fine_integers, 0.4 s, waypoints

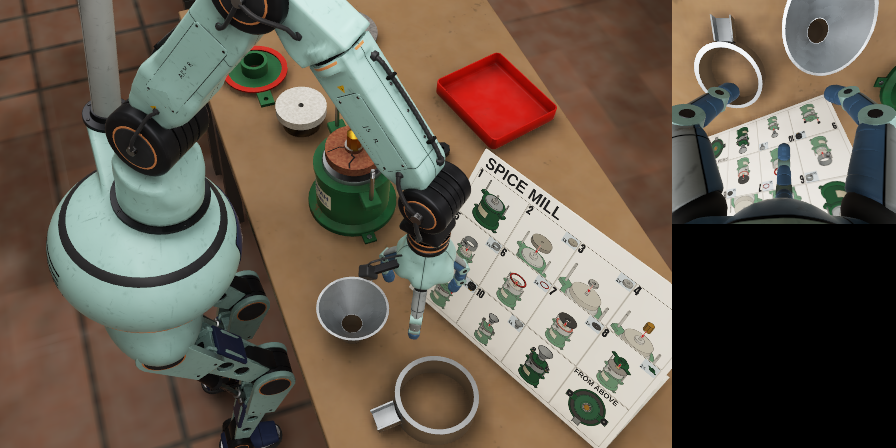R 282 -329 170, 0 -1 -100, 50 86 -1, 103, tips 0 -63 147, 50 29 147, -50 29 147. Base. Camera -63 -894 1275, 20 54 -82, 94 -34 0
28164,-32864,17018,8188,30267,-121,10286,0,-6280,14693,5024,2884,14685,-4978,2889,14691,0,0,0

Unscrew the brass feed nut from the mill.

28709,-23418,20849,8184,30322,4,7165,0,-4991,14691,3445,1963,14682,-3359,1919,14687,-14,6,0
